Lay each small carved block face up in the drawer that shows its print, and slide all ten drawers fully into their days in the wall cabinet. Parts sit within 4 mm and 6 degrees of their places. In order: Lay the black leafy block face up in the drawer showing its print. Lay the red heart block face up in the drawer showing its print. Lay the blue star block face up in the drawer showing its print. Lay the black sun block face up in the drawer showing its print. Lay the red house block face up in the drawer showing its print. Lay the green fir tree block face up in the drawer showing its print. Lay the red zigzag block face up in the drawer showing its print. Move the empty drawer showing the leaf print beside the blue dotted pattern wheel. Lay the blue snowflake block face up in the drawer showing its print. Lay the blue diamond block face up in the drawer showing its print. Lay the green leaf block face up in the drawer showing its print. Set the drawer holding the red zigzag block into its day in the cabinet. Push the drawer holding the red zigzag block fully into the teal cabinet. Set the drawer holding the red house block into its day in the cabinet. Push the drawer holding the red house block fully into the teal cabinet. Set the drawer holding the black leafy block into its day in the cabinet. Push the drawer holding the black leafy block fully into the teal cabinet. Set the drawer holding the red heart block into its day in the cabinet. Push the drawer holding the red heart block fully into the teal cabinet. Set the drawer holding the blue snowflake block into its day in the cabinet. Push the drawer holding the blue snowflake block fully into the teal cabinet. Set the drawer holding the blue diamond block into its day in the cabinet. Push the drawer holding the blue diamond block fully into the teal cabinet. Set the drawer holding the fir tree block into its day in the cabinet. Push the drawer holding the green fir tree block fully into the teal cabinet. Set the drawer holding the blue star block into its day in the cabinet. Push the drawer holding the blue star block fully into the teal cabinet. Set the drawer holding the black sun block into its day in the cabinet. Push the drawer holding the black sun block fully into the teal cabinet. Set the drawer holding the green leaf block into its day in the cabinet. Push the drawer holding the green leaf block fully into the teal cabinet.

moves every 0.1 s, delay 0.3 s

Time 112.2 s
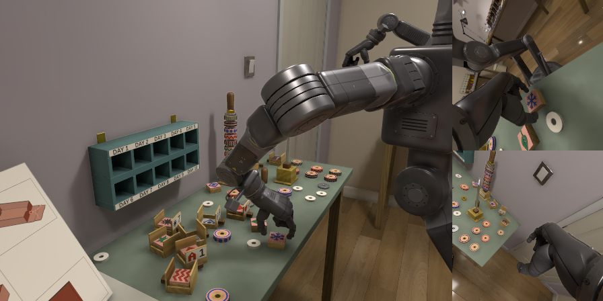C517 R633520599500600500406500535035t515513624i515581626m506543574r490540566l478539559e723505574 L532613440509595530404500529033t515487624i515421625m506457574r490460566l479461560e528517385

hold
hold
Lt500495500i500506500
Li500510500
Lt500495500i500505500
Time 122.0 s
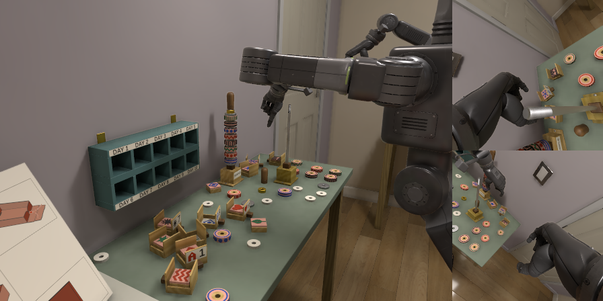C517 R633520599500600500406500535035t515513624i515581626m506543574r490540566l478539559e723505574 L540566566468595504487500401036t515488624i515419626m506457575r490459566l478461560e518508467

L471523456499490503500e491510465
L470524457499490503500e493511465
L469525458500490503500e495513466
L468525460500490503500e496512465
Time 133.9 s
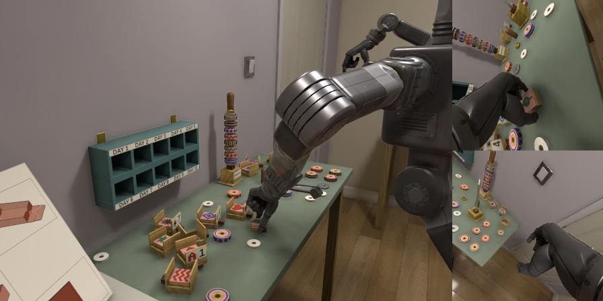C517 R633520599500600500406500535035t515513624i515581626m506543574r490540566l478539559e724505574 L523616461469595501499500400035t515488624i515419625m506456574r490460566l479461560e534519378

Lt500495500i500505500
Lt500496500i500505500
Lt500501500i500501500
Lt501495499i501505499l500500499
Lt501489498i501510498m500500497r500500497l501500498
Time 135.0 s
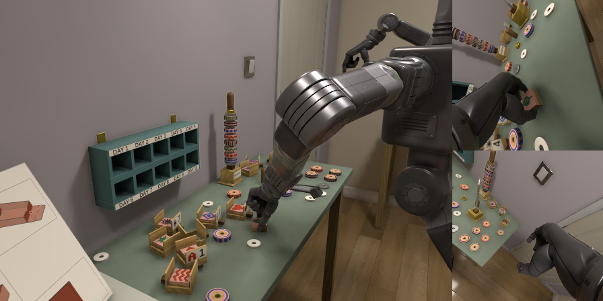C517 R633520599500600500406500535035t515513624i515581626m506543574r490540566l478539559e724505574 L523614461469595501499500400024t515480624i516426625m506456571r490460563l479461557e536518376

L463479487500489500500
L455490485500486500500t501486497m500500497r500499497l500499498
L452495484500485500500
L452498484499485500500
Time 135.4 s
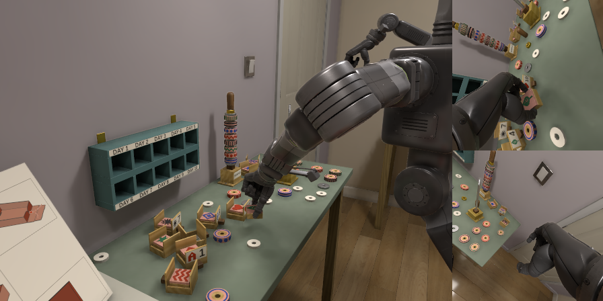C517 R633520599500600500406500535035t515513624i515581626m506543574r490540566l478539559e724505574 L515602459469595498507500400024t515480624i516426625m506456567r490460559l479461554e542513370

L452498484499485500500m500499498r500499499l500499499
L452498483500485501500
L452498483500485501500
L459498486500488500500i501514497r499499499l500499499
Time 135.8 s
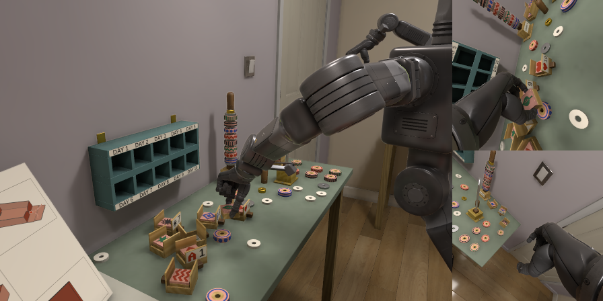C517 R633520599500600500406500535035t515513624i515581626m506543574r490540566l478539559e724505574 L497600452471595492527500404024t515480624i516426625m506456564r490459557l479460552e540513372

L471498490500491500500
L484498495500495501500
L493499498
hold
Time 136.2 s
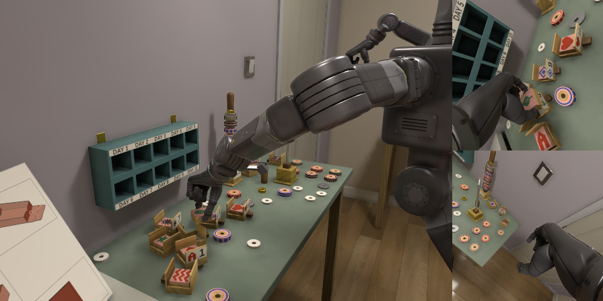C517 R633520599500600500406500535035t515513624i515581626m506543574r490540566l478539559e724505574 L479600446473595487544500410024t515480624i515426625m506455563r490458556l478458551e537513374

hold
hold
hold
L500502501500499500500
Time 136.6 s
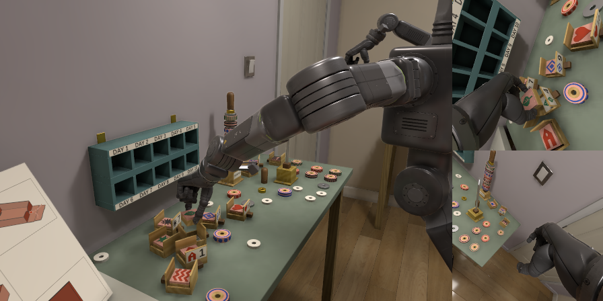C517 R633520599500600500406500535035t515513624i515581626m506543574r490540566l478539559e724505574 L476600444472595486547500412024t515480624i515426625m506455563r490458556l478458550e537513375

L500506501
L500514501
L500521500500500499500
L500524500
L500522500
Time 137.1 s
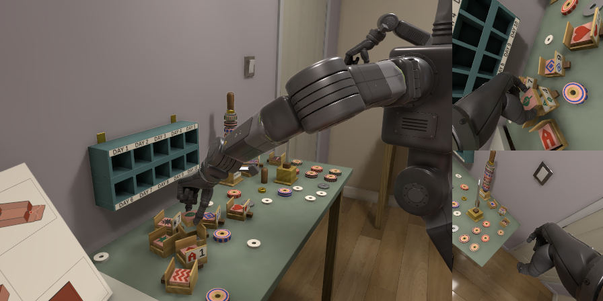C517 R633520599500600500406500535035t515513624i515581626m506543574r490540566l478539559e724505574 L476601445473595486548500412024t515480624i515426625m506455563r490458556l478458550e536514376

L500516501
L500510501
L500505500
hold
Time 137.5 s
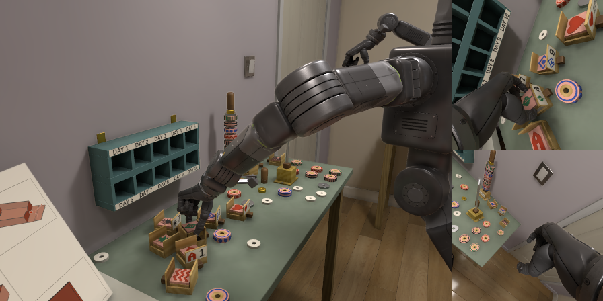C517 R633520599500600500406500535035t515513624i515581626m506543574r490540566l478539559e724505574 L476611444473595486547500412024t515480624i515426625m506455563r490458556l478458550e532515379

hold
hold
Lt501493499i501507499
L500500501t500499500i500501500
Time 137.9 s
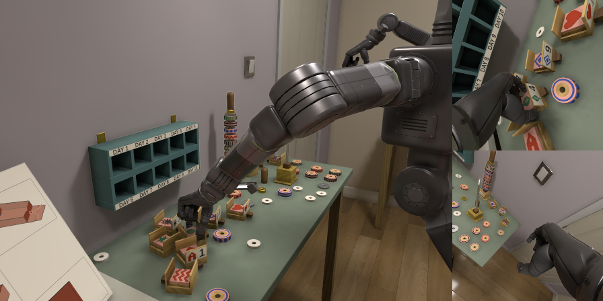C517 R633520599500600500406500535035t515513624i515581626m506543574r490540566l478539559e724505574 L476613444473595486548500412025t515480624i515426625m506455563r490458556l478458550e532516380

Lt500501500i500499500
L500499501t500502500i500498500
L500497500t500502500i500498500
L500494500t500502500i500498500
L500485500t500506500i500495500m500501504r500500503l500501503
L500475499500499500500t500505500i500496500m500501506r500501503
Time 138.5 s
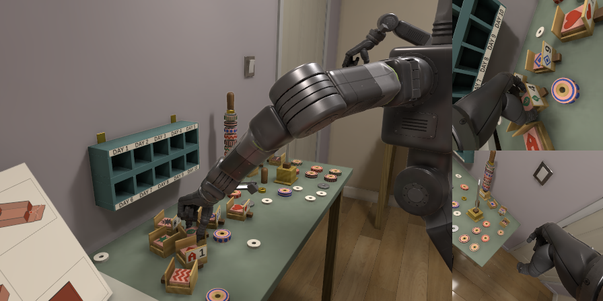C517 R633520599500600500406500535035t515513624i515581626m506543574r490540566l478539559e724505574 L476613444473595486547500412028t515482624i515423625m506455563r490458556l478458550e532516380

L500468491501494499500m500500506r500502507l501502506e518495482
L499468481502488497500m500500506r500501504l501501503e522496480
L498475474503484495500m500500505l501502503
L498484472504482495500m500501504r500500502l501501503
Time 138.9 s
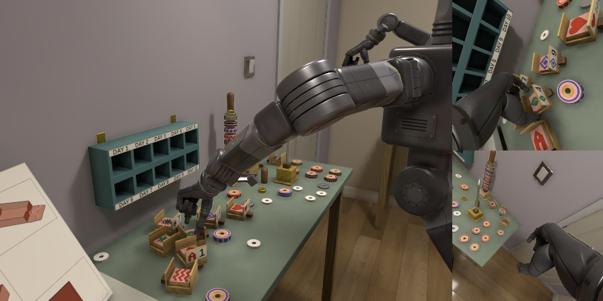C517 R633520599500600500406500535035t515513624i515581626m506543574r490540566l478539559e724505574 L476604443474595485550500413035t515487624i515419625m506456568r490459560l478459554e536514376

L498490471504482495500
L497493471504482496500m500500501r500500502
L497496470504482496500m500500501r500500502l500500501
L498498470505481496500
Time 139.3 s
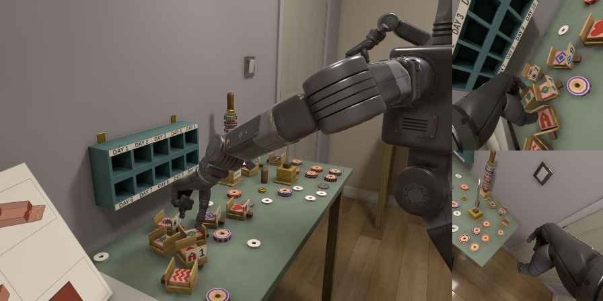C517 R633519599500600500406500535035t515513624i515581626m506543574r490540566l478539559e724505574 L476597432484598485569500428035t515488624i515419625m506457573r490459564l479461558e544512369

L498500470505481496500
L498502471505482497500
L498504470505482498500e512504493
L498506471505482498500e514506492
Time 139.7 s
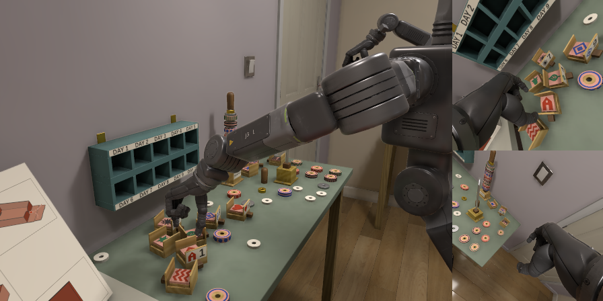C517 R633520599500600500406500535035t515513624i515581626m506543574r490540566l478539559e724505574 L475596420493599489585500448035t515488624i515419625m506457574r490459565l479461559e549511365

L498508470505482498500
L499508471505483498500
L499505478504486499500
L499503487503491499500
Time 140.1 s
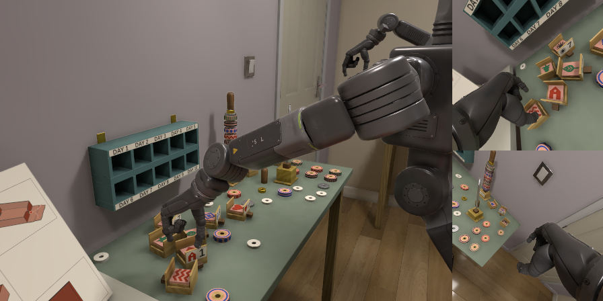C517 R633520599500600500406500535035t515513624i515581626m506543574r490540566l478539559e724505574 L474599408498600495596500471035t515488624i515419625m506457574r490459565l479461559e554513362

L499502494
L499500499500499500500
hold
hold
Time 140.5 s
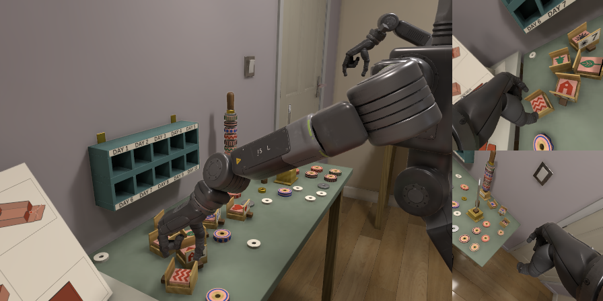C517 R633519599500600500406500535035t515513624i515581626m506543574r490540566l478539559e723505574 L474601401500600500599500485035t515488624i515419625m506457574r490459565l479461559e556514361

hold
L500499501
hold
L500501501t500505500i500494500
L500504502t500506500
L500508502i500495500
L500511502
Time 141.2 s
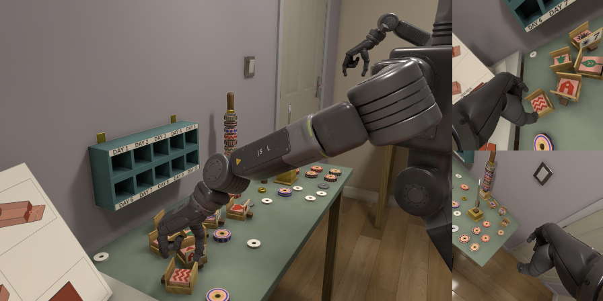C517 R633519599500600500406500535035t515513624i515581626m506543574r490540566l478539559e723505574 L474601401500600500599500485035t515488624i515419625m506457574r490459565l479461559e556514361

L500512501
L500512501
L500511501
L500510502
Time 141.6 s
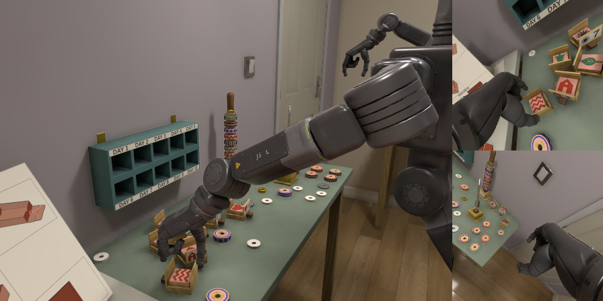C517 R633519599500600500406500535035t515513624i515581626m506543574r490540566l478539559e723505574 L474604401500600500599500485044t515493624i515413625m506457574r490459565l479461559e555515362

L500507501
hold
hold
hold
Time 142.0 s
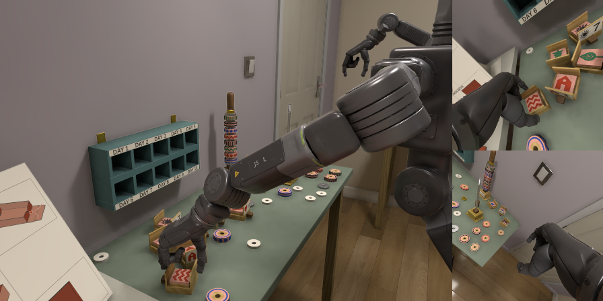C517 R633519599500600500406500535035t515513624i515581626m506543574r490540566l478539559e723505574 L474609401500600500599500485044t515494624i515413625m506457574r490459565l479461559e553517363

hold
hold
hold
L499499501
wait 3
Lt500494500i500506500
Lt500488500i500511500
Lt500496500i500504500
Lt501489499i501510499m500500498r500500499l500499499
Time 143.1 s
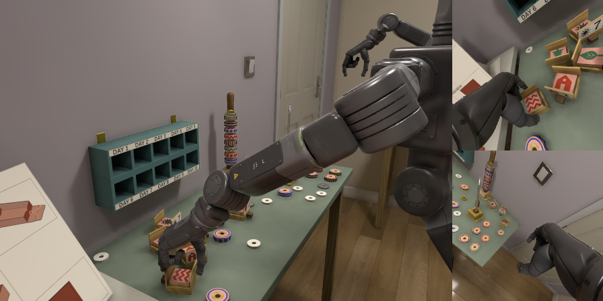C517 R633519599500600500406500535035t515513624i515581626m506543574r490540566l478539559e723505574 L474609401500600500599500485044t515493624i515413625m506457574r490459565l479461559e553517363

Lt501481497i502518497m500500497r500500497l501500497
Lt501477496i502522496m500500497l501499497
L500493501500499500500m500500497r500500497
L500481501500498500500t502476496i502524496m500500497r500500497l501499498
L501477501500494500500m500500497l500500498
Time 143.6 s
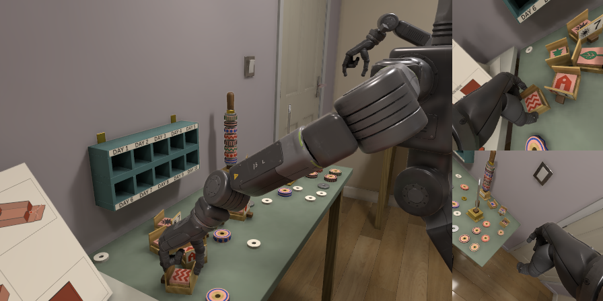C517 R633519599500600500406500535035t515513624i515581626m506543574r490540566l478539559e723505574 L474609401500600500599500485034t515487624i515419625m506457572r490459563l479461557e553517363

L501482501500488500500m500500497r500500497l500500498
L500490502500484500500e506511497
L500496501500482500500m500500497r500499497l500499498
L500499501500482500500
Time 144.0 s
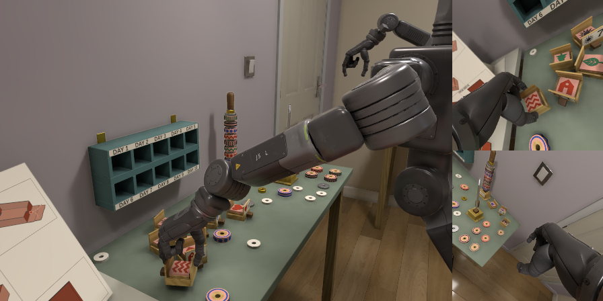C517 R633519599500600500406500535035t515513624i515581626m506543574r490540566l478539559e723505574 L474603401500600500600500493034t515487624i515420625m506456568r490459560l479460554e556516362

L500500501499482500500m500500497r500499498l500499498
L500499502500482500500
L500499501500481500500
L500499501500482500500m500499499r500499499l500499499
